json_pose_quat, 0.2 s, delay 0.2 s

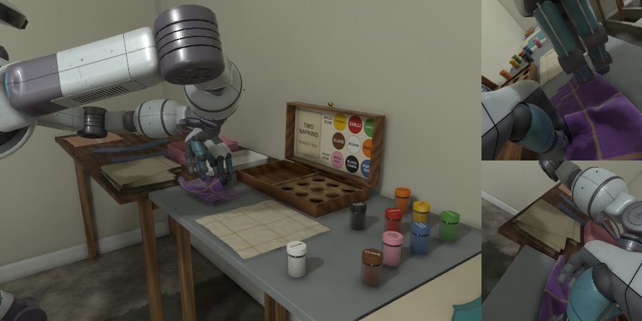R 656 -109 94, 0 1 -100, 18 98 1, 61, tips 21 18 153, 30 98 155, 6 99 155. L 775 -56 21, 7 -2 -100, -2 100 -3, 0, tips 19 -54 154, 27 -64 155, 5 -60 154. Base. Camera 23 -1224 497, 56 78 -28, 81 -59 -4
{"right": {"position": [0.656, -0.109, 0.094], "rotation": [0.002, -0.088, -0.996, -0.003], "gripper": 0.061, "thumb": [0.021, 0.018, 0.153], "index": [0.030, 0.098, 0.155], "middle": [0.006, 0.099, 0.155]}, "left": {"position": [0.775, -0.056, 0.021], "rotation": [0.037, -0.012, 0.999, -0.013], "gripper": 0.000, "thumb": [0.019, -0.054, 0.154], "index": [0.027, -0.064, 0.155], "middle": [0.005, -0.060, 0.154]}, "base": [0.000, 0.000, 0.000]}

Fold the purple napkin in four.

{"right": {"position": [0.656, -0.076, 0.075], "rotation": [0.004, -0.008, -1.000, -0.008], "thumb": [0.021, 0.017, 0.153], "index": [0.030, 0.100, 0.155]}, "left": {"position": [0.776, -0.057, 0.018], "rotation": [0.038, -0.012, 0.999, -0.012], "thumb": [0.026, -0.086, 0.139], "index": [0.029, -0.042, 0.145], "middle": [0.007, -0.051, 0.149]}}
